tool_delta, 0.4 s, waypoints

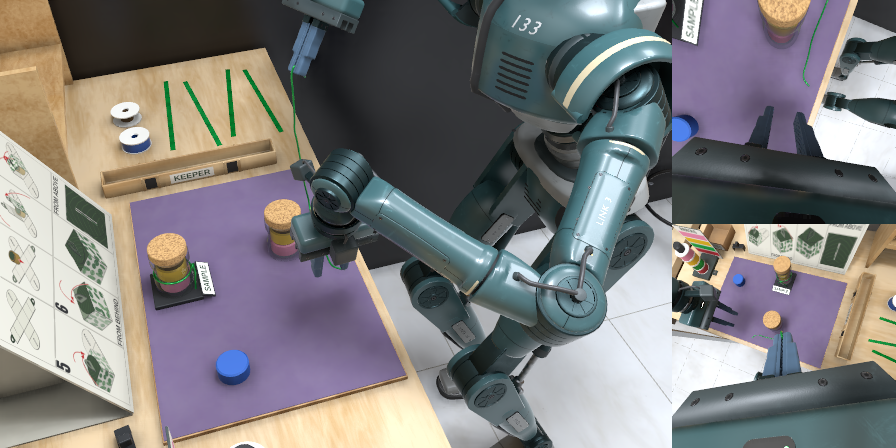R -70 565 957, -40 81 -42, -73 -1 68, 1. L -29 762 736, -10 96 26, 93 0 36, 30. Base. Camera 1714, -2 68 73, 100 3 0

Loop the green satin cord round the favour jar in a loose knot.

R500500500500500500499 L543534579508478460497 B500500500
